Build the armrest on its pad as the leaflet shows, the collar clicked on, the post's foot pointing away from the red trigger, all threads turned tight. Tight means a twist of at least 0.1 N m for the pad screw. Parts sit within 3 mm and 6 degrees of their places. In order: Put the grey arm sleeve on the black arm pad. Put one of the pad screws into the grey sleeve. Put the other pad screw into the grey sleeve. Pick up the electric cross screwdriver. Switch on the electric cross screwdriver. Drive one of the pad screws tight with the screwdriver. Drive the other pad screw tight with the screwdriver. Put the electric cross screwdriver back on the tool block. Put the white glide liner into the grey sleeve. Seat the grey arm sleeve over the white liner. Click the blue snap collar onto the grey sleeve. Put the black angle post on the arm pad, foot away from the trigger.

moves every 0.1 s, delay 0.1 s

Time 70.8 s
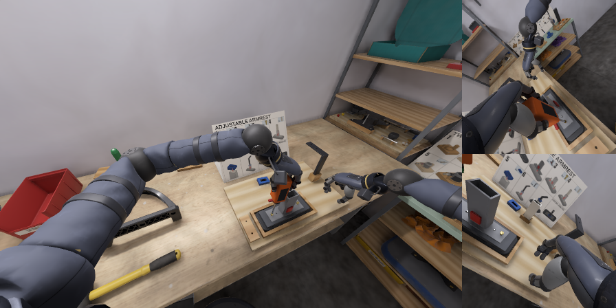C542 R603634340500600500460500592038t515520624i524573626m506574625r490540566l479539560e638560248 L542605327500600500402500478035t514479624i521429625m504429625r487429621l472433609e440575322 E507541

hold
hold
hold
hold
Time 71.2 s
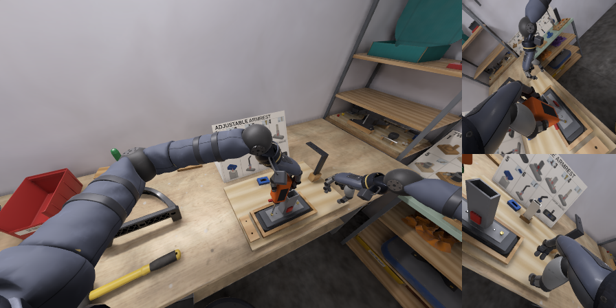C542 R603634340500600500460500592038t515520624i524573626m506574625r490540566l479539560e638560248 L542605327500600500402500478035t514479624i521429625m504429625r487429621l472433609e440576322 E507541

L500505500
hold
hold
Lt505457482
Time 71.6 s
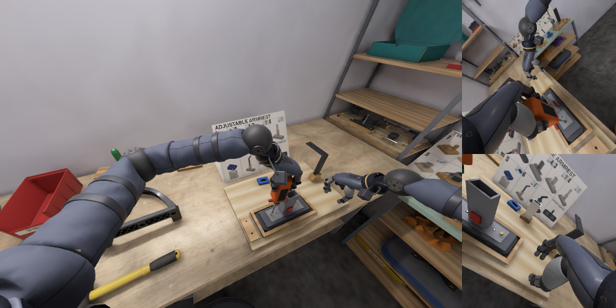C542 R603634340500600500460500592038t515520624i524573626m506574625r490540566l479539560e638560248 L542605327500600500402500478035t514479624i521429625m504429625r487429621l472433609e441576322 E507541

hold
hold
hold
L499505500
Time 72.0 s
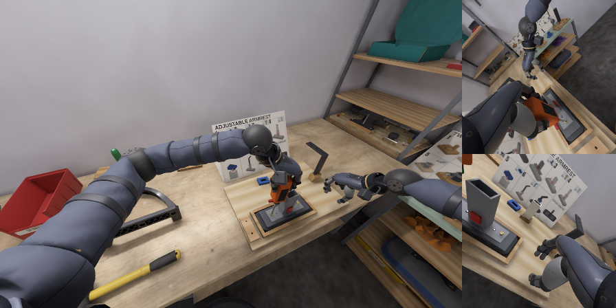C542 R603634340500600500460500592038t515520624i524573626m506574625r490540566l479539560e638560248 L542605327500600500402500478035t515479624i521429625m504429625r487430621l472433609e441576322 E507541

hold
hold
hold
hold
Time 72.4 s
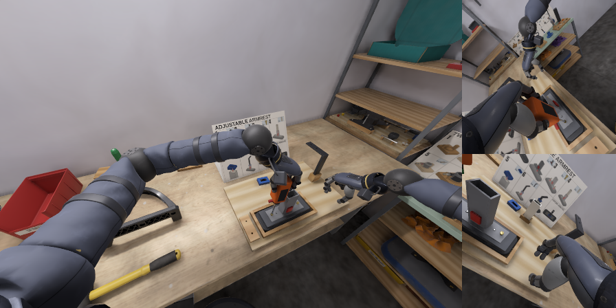C542 R603634340500600500460500592038t515520624i524573626m506574625r490540566l479539560e638560248 L542605327500600500402500478035t515479624i521429625m504429625r487430621l472433609e440576322 E507541

hold
hold
hold
hold
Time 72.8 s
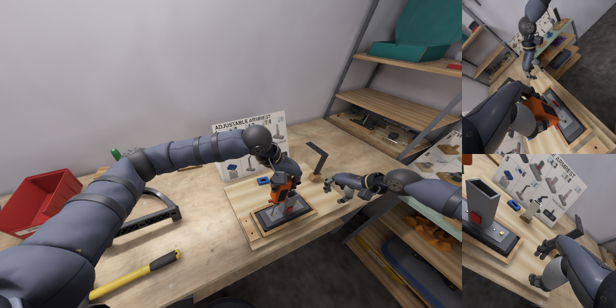C542 R603634340500600500460500592038t515520624i524573626m506574625r490540566l479539560e638560248 L542605326500600500402500478035t515479624i521429625m504429625r487430621l472433609e440576322 E507541

L500505500
hold
hold
hold
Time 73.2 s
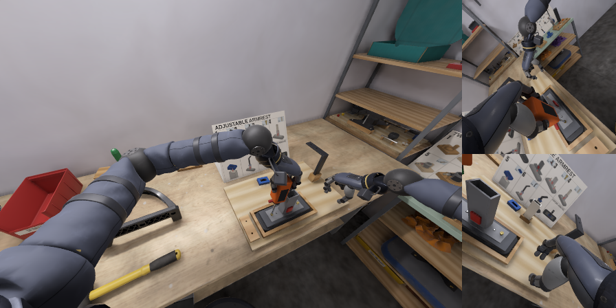C542 R603634340500600500460500592038t515520624i524573626m506574625r490540566l479539560e638560248 L542605326500600500402500478035t515479624i521429625m504429625r487430621l472433609e441576322 E507541

hold
hold
L499505500
L499506500
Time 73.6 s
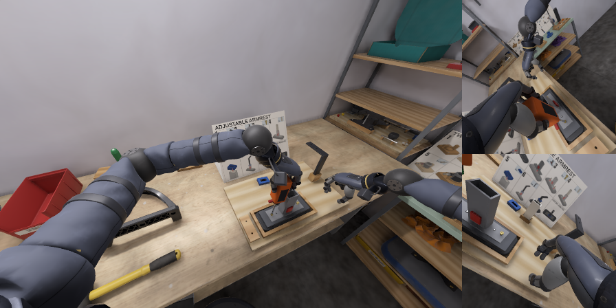C542 R603634340500600500460500592038t515520624i524573626m506574625r490540566l479539560e638560248 L542605326500600500402500478035t515479624i521429625m504429625r487430621l472433609e440576322 E507541

hold
hold
hold
hold
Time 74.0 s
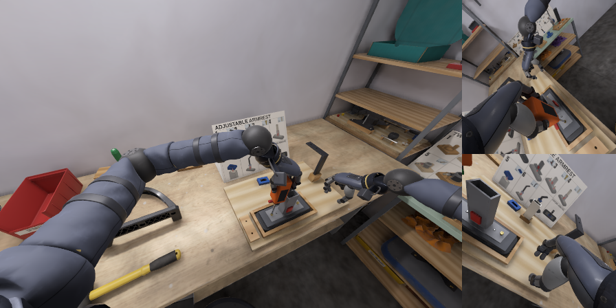C542 R603634340500600500460500592038t515520624i524573626m506574625r490540566l479539560e638560248 L542605326500600500402500478035t515479624i521429625m504429625r487430621l472433609e440576322 E507541

hold
hold
hold
L500506500
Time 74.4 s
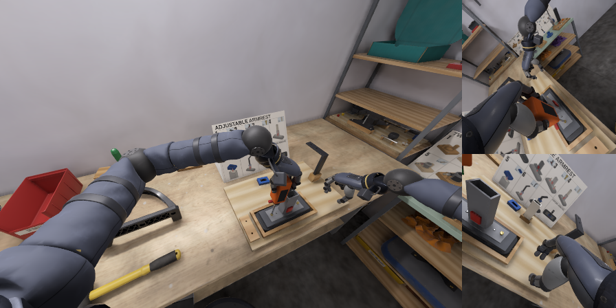C542 R603634340500600500460500592038t515520624i524573626m506574625r490540566l479539560e638560248 L542605326500600500402500478035t515479624i521429625m504429625r487430621l472433609e440576322 E507541

hold
hold
hold
hold
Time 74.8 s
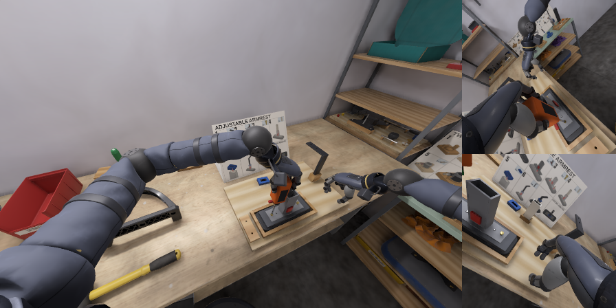C542 R603634340500600500460500592038t515520624i524573626m506574625r490540566l479539560e638560248 L542606326500600500402500478035t515479624i521429625m504429625r487430621l472433609e440576322 E507541

hold
hold
hold
hold
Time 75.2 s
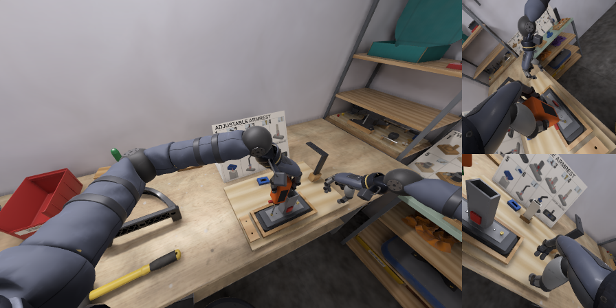C542 R603634340500600500460500592038t515520624i524573626m506574625r490540566l479539560e638560248 L542606326500600500402500478035t515479624i521429625m504429625r487430621l472433609e440576322 E507541

hold
L499506501
Lt502457483r502507498
hold
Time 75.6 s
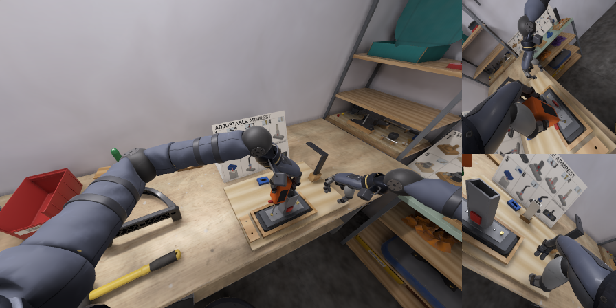C542 R603634340500600500460500592038t515520624i524573626m506574625r490540566l479539560e638560248 L542606327500600500402500478035t515479624i521429625m504429625r487430621l472433609e440576322 E507541

hold
hold
hold
hold
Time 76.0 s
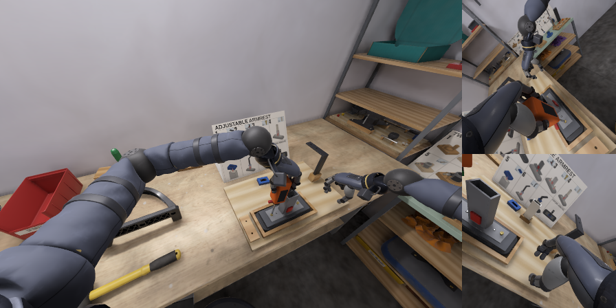C542 R603634340500600500460500592038t515520624i524573626m506574625r490540566l479539560e638560248 L542606327500600500402500478035t515480624i521429625m504429625r488429621l472433609e440576322 E507541

hold
hold
hold
L500505500
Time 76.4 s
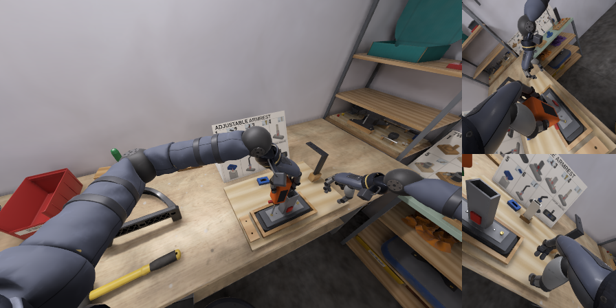C542 R603634340500600500460500592038t515520624i524573626m506574625r490540566l479539560e638560248 L542606327500600500402500478035t515480624i521429625m504429625r488429621l472433609e440576322 E507541

hold
hold
hold
hold
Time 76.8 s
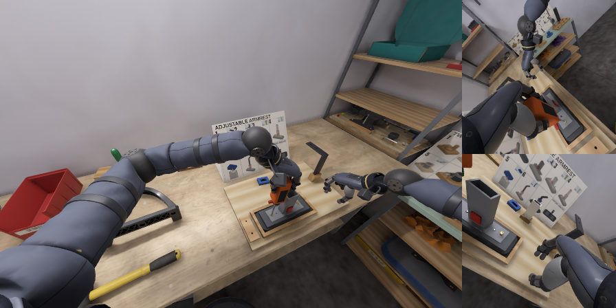C542 R603634340500600500460500592038t515520624i524573626m506574625r490540566l479539560e638560248 L542606326500600500402500478035t515480624i521429625m504429625r488429621l472433609e440576322 E507541

hold
hold
hold
hold
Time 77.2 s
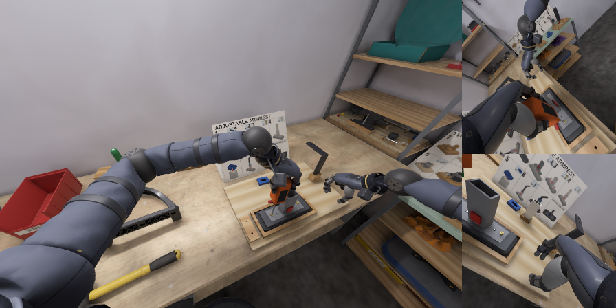C542 R603634340500600500460500592038t515520624i524573626m506574625r490540566l479539560e638560248 L542606326500600500402500478035t515480624i521429625m504429625r488429621l472433609e440576322 E507541

hold
L499505500
hold
hold
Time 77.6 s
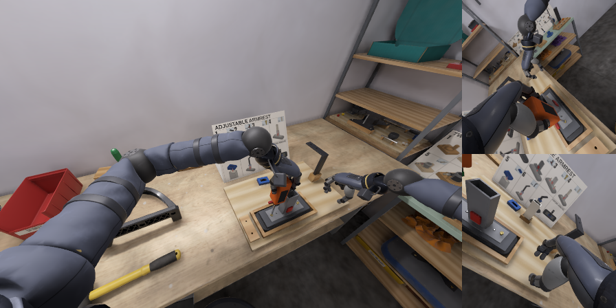C542 R603634340500600500460500592038t515520624i524573626m506574625r490540566l479539560e638560248 L542606327500600500403500478035t518479624i520429625m504430625r488431621l472433609e440577322 E507541

hold
Lt496457482i500527491r500504499
L500505499
Lt491458483
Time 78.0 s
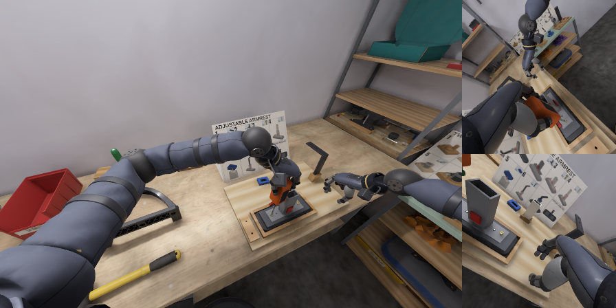C542 R603634340500600500460500592038t515520624i524573626m506574625r490540566l479539560e638560248 L542606327500600500403500477033t524478624i518427625m503431624r488435620l472433609e440577322 E507541

Lt489459483i502529491
Lt487459483
Lt485459482i502530490
hold
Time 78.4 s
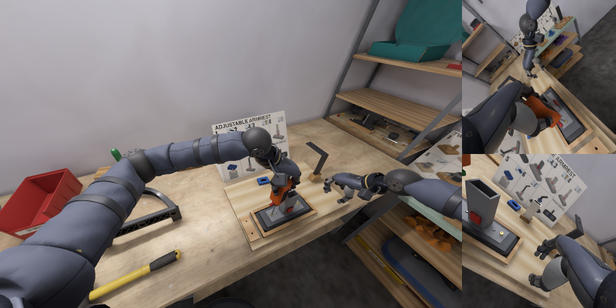C542 R603634340500600500460500592038t515520624i524573626m506574625r490540566l479539560e638560248 L542606327501600500403501476033t525477624i519427626m503431624r488435620l472433609e440577322 E507541

hold
L500502498
L500499498500502501500
L500499499500495500500
L500498499500487500500
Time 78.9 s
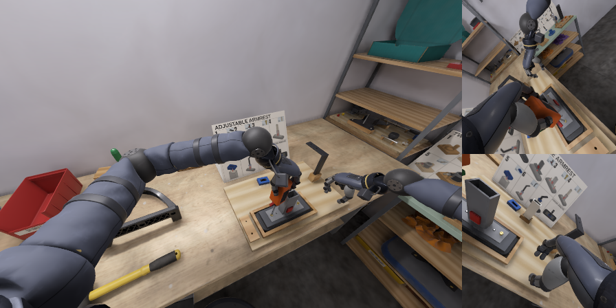C542 R603634340500600500460500592038t515520624i524573626m506574625r490540566l479539560e638559248 L542606327500600500404500473034t524478624i519427626m503431625r488435620l472433609e440576322 E507541

L500498499500484500500
L501498500500483500500t488458482i500529491m502513495r501503500
L501498500500483500500
L500497500500484500500i500526491r501506499
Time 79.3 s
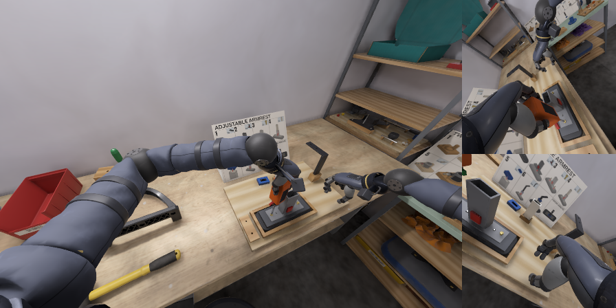C542 R603634340500600500460500592038t515520624i524573626m506574625r490540566l479539560e638559248 L542606327500600500414500449035t514479624i520429626m504429625r488430622l472433609e442576322 E507541

L500497500500485500500
L500496500500485500500t499457482i500523492
L500495499500486500500
L500494499500488501500t505457483i499521493r500509497
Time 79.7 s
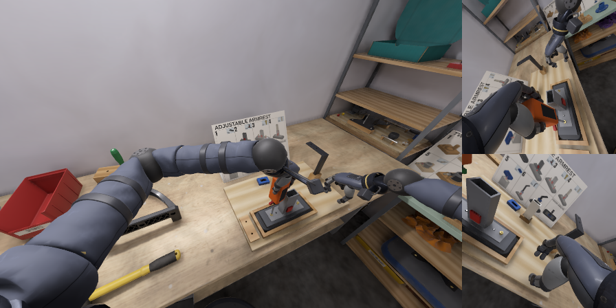C542 R603634340500600500460500592038t515520624i524573626m506574625r490540566l479539560e638559247 L542605327501600500429500429035t505480624i522432625m506428625r489426622l472433609e446576322 E507541

L500494500500491501500t508456483i499519493m499514495
L500494500500495500500t511456484i498519494
L499496500500497500500t512456484r500509498
hold
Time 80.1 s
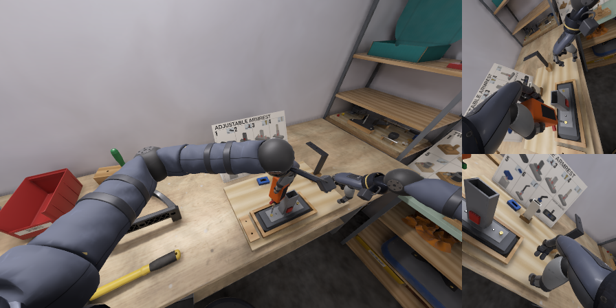C542 R603634340500600500460500592038t515520624i524573626m506574625r490540566l479539560e638559248 L543603327500600500438500421035t506480624i522432625m505428625r488426621l472433609e449575322 E507541

Lt511456483i499521493r500507499
hold
hold
L500491499t509455482r501507499
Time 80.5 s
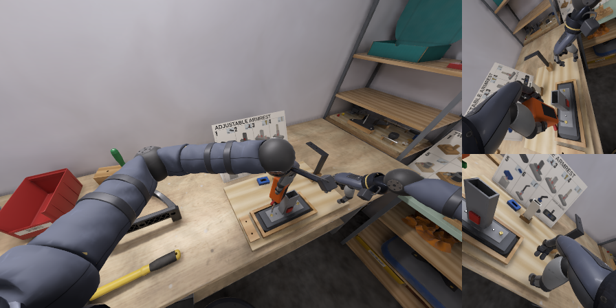C542 R603634340500600500460500592038t515520624i524573626m506574625r490540566l479539560e638559248 L542603327500600500439500421035t510480624i522431626m505429625r488427621l472433609e449575322 E507541

L501484498
L509479493500503500500e509485502
L518479485500508500500
L530486476501513501500t508455482i498523492r500507498
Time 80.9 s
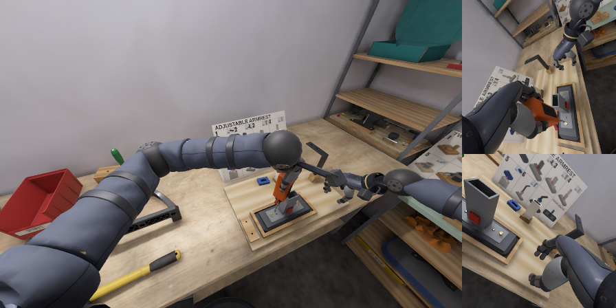C542 R603635340500600500460500592038t515520624i524573626m506574625r490540566l479539560e638560248 L547596324500600500434500425035t512480624i522430626m505429625r488428621l472433609e454570323 E507541

L538495471501517500500
L539499478500519500500e525487497
L534500491500519500500e516476499
L526499510501519500500e508474500
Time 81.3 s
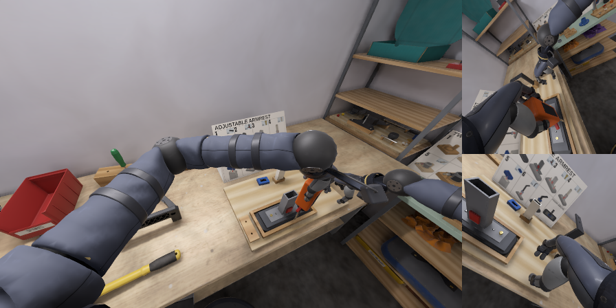C542 R603635340500600500460500592038t515520624i524573626m506574625r490540566l479539560e638560248 L561595315499600501418500442035t516480625i521430626m504430625r488430621l472433609e463567322 E507541

L520499527501519499500e503475501
Re500501500 L515500540500519499500e500477500
L511500547500517499500e502482499
L508505540501513499500e504495498
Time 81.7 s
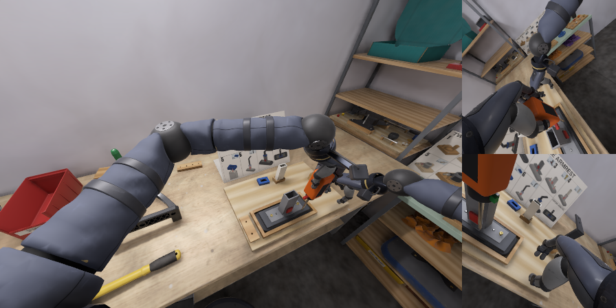C542 R603635340500600500460500592038t515520624i524573626m506574625r490540566l479539560e638560248 L570596328499600501405500468035t516480625i521429626m504430625r488430621l472433609e467556321 E507541

Re500501501 L505510527501508499500e506507499
L501512513500504499500e503511500
L499508504e499506501
L498506500e499504501
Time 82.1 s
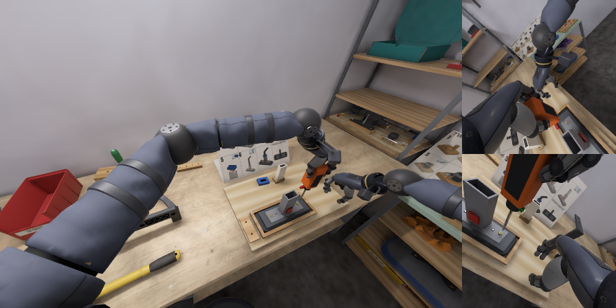C542 R603635340500600500460500592038t515520624i524573626m506574625r490540566l479539560e638560248 L572601338500600501402501479035t516480625i521429626m504430625r488430621l472433609e469558321 E507541

hold
L500499500
hold
hold
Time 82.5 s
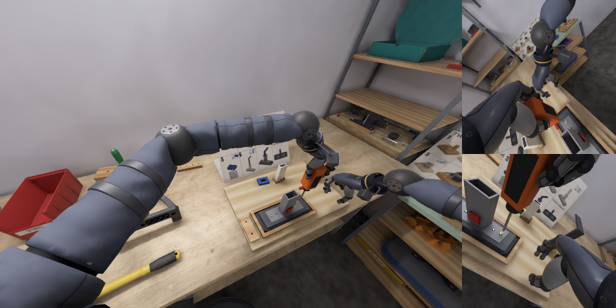C542 R603635340500600500460500592038t515520624i524573626m506574625r490540566l479539560e638560248 L572601338501600502402501479035t516480625i521429626m504430625r488430621l472433609e469558321 E507541

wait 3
L499498499
Lt503456481i500525491r501504500
L499498499
hold
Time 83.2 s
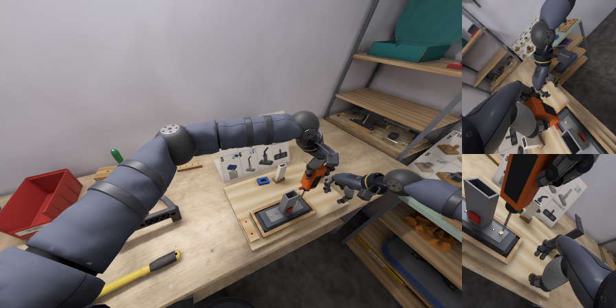C542 R603635340500600500460500592038t515520624i524573626m506574625r490540566l479539560e638560248 L572601337501600502402501479035t516480625i522429626m505429625r488430621l472433609e469558321 E507541

Lt503456482r500506499
hold
L499500501
L499503503
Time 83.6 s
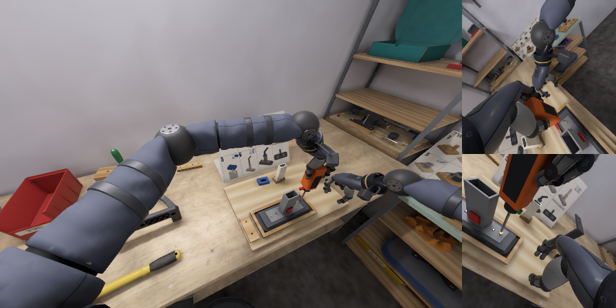C542 R603635340500600500460500592038t515520624i524573626m506574625r490540566l479539560e638560248 L572601337501600502402501479035t516480625i522429626m505429625r488430622l472433609e469558321 E507541

L499504503
hold
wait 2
L499500500
L499502500
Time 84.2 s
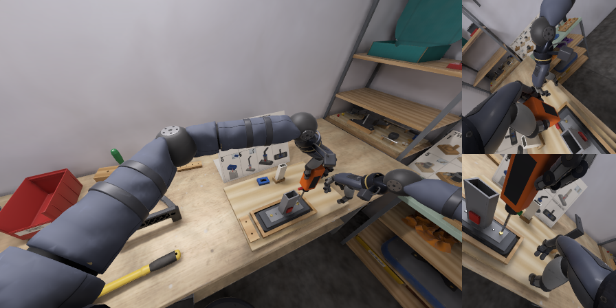C542 R603635340500600500460500592038t515520624i524573626m506574625r490540566l479539560e638560248 L571603339501600502402501479035t516480625i522429626m505429625r488430622l472433609e468559321 E507541

L499502501
L499502500
L500502499
L500502499
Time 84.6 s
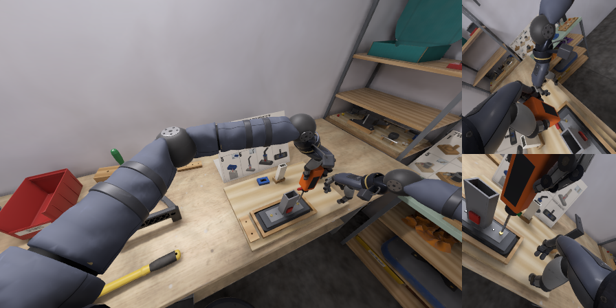C542 R603635340500600500460500592038t515520624i524573626m506574625r490540566l479539560e638560248 L571604339501600502402501479035t516480625i522430626m505429625r488430622l472433609e468560321 E507541

L500503500
L499505500
Lr501507498
hold
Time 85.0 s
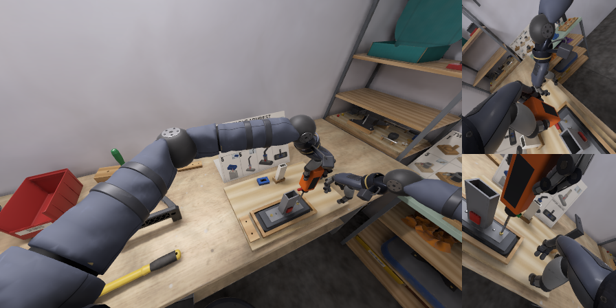C542 R603635340500600500460500592038t515520624i524573626m506574625r490540566l479539560e638560248 L572604339501600502402501479035t516480625i522429625m505429625r488430622l472433609e469560321 E507541

hold
hold
hold
hold
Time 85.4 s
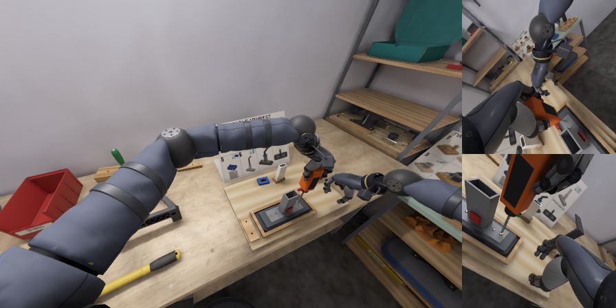C542 R603635340500600500460500592038t515520624i524573626m506574625r490540566l479539560e638560248 L571604339501600502402501479035t516480625i522430625m505429625r488430621l472433609e469560321 E507541

L500505501
hold
hold
hold
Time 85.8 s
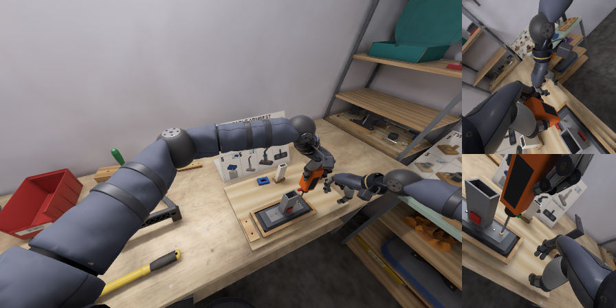C542 R603635340500600500460500592038t515520624i524573626m506574625r490540566l479539560e638560248 L572605339501600502402501479035t516480625i522430625m505429625r488430622l472433609e469560321 E507541

hold
hold
hold
L499505500
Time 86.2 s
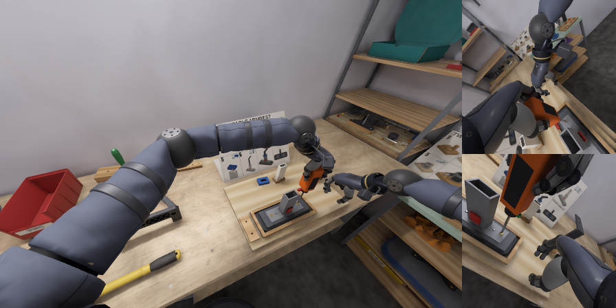C542 R603635340500600500460500592038t515520624i524573626m506574625r490540566l479539560e638560248 L572605339501600502402501479035t516480625i522430625m505429625r488430622l472433609e469560321 E507541

hold
hold
hold
hold
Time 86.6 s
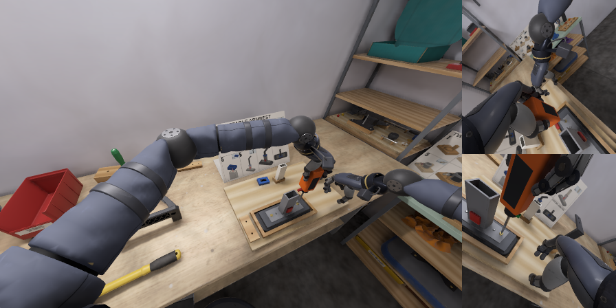C542 R603635340500600500460500592038t515520624i524573626m506574625r490540566l479539560e638560248 L571605339501600502402501479035t516480625i522430625m505429625r488430621l472433609e469560321 E507541

hold
hold
hold
hold
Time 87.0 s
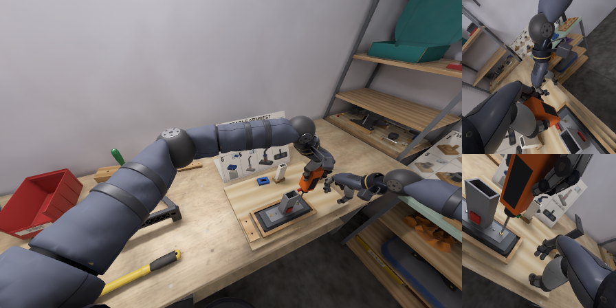C542 R603635340500600500460500592038t515520624i524573626m506574625r490540566l479539560e638560248 L571605339501600502402501479035t516480625i522430625m505429625r488430621l472433609e469560321 E507541

hold
hold
hold
L500505501
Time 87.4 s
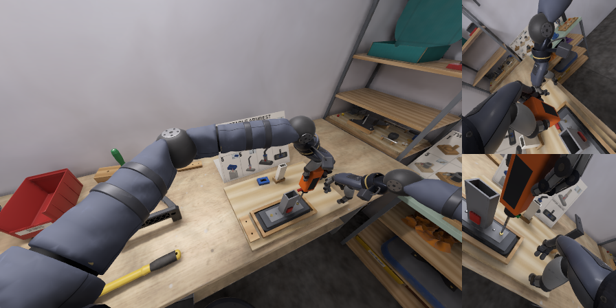C542 R603635340500600500460500592038t515520624i524573626m506574625r490540566l479539560e638560248 L571605339501600502402501479035t516480625i522430625m505429625r488430621l472433609e469560321 E507541

hold
hold
hold
hold
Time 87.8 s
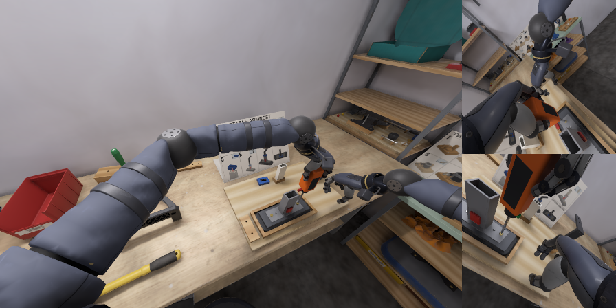C542 R603635340500600500460500592038t515520624i524573626m506574625r490540566l479539560e638560248 L572605339501600502402501479035t516480625i522430625m505429625r488430621l472433609e469560321 E507541

hold
hold
hold
hold
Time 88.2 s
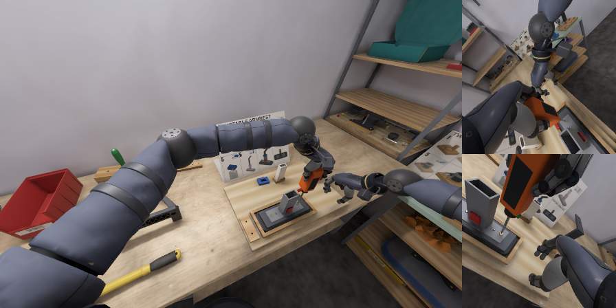C542 R603635340500600500460500592038t515520624i524573626m506574625r490540566l479539560e638560248 L572605339501600502402501479035t516480625i522430625m505429625r488430621l472433609e469560321 E507541

L499505500
hold
hold
hold
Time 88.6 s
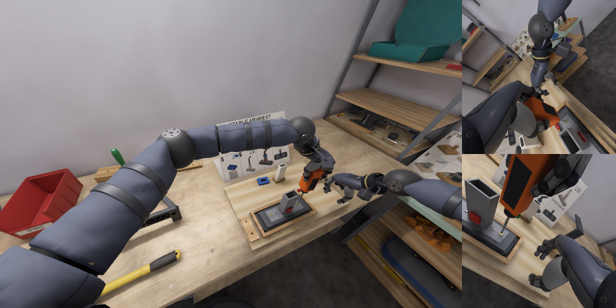C542 R603635340500600500460500592038t515520624i524573626m506574625r490540566l479539560e638560248 L572605339501600502402501479035t516480625i522430625m505429625r488430621l472433609e469561321 E507541

hold
hold
hold
hold
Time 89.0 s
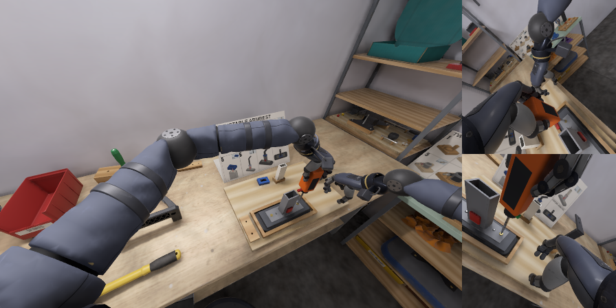C542 R603635340500600500460500592038t515520624i524573626m506574625r490540566l479539560e638560248 L572605339501600502402501479035t516480625i522430625m505429625r488430621l472433609e469561321 E507541

L499505501
L499506501
hold
hold
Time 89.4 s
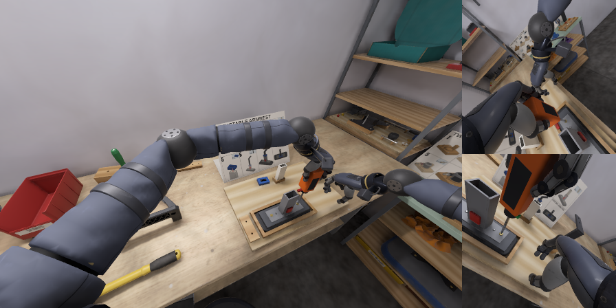C542 R603635340500600500460500592038t515520624i524573626m506574625r490540566l479539560e638560248 L572606339501600502402501479035t516480625i522430625m505429625r488430621l472433609e469561321 E507541

L500506501
hold
Lt502456482i497526491m500512496
hold
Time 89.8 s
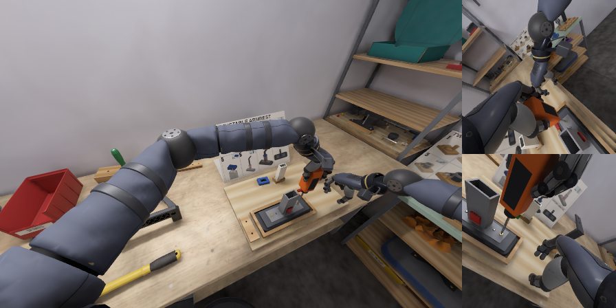C542 R603635340500600500460500592038t515520624i524573626m506574625r490540566l479539560e638560248 L572606339501600502402501479035t516480625i522430625m505429625r488430621l472433609e469561321 E507541

hold
L499506501
hold
hold
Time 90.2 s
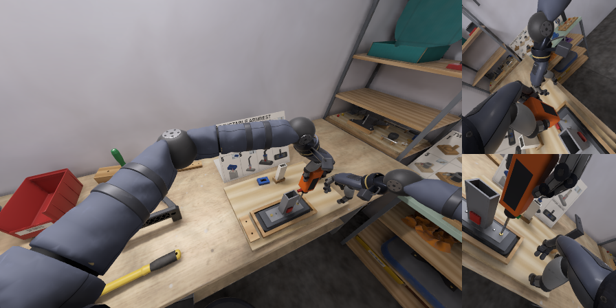C542 R603635340500600500460500592038t515520624i524573626m506574625r490540566l479539560e638560248 L572606339501600502402501479035t516480624i519429625m504430625r488431621l472433609e469561321 E507541

hold
hold
hold
hold
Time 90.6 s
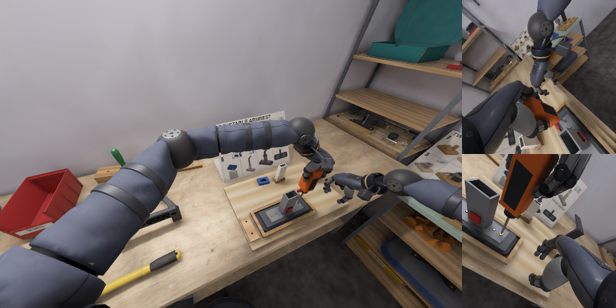C542 R603635340500600500460500592038t515520624i524573626m506574625r490540566l479539560e638560248 L572606339501600502402501479035t516480624i518429625m504430625r488431621l472433609e469561321 E507541

Lt501456482i501525491
hold
hold
hold
